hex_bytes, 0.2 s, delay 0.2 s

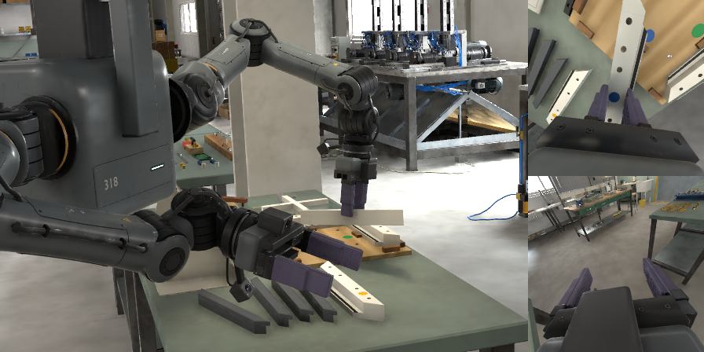R 74 318 946, 86 26 -44, -45 0 -89, 94. L 175 444 1736, -12 99 -7, 71 14 69, 29. Base. Camera 575, -1 20 98, 100 6 0

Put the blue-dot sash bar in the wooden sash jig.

80080080080080080000088C85B8467F982A4C6FFF800800800
